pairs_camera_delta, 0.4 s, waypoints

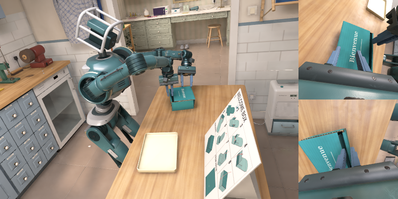R 128 -34 1331, 15 86 49, -99 13 7, 14. L 238 -92 1385, -3 96 -26, -100 -4 -1, 45. Base. Camera 1607, -15 -86 -49

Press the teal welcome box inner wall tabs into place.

R: position x=+2 y=+8 z=+4 rotation rx=+0.0 ry=+0.0 rz=-0.1 | L: position x=+2 y=+1 z=+2 rotation rx=+0.0 ry=+0.1 rz=+0.1
